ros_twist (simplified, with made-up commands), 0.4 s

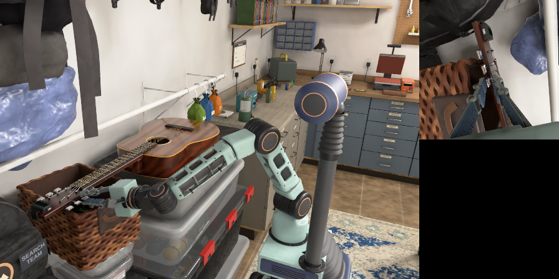R 585 443 1051, 97 -1 -24, 24 0 97, 17. Camera -148 1193 1622, 37 -86 -35, -91 -41 3

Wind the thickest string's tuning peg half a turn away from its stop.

twist: {linear: {x: -0.032, y: 0.002, z: 0.009}, angular: {x: 0.00, y: 0.00, z: 0.00}}
gripper: {position: 0.018}
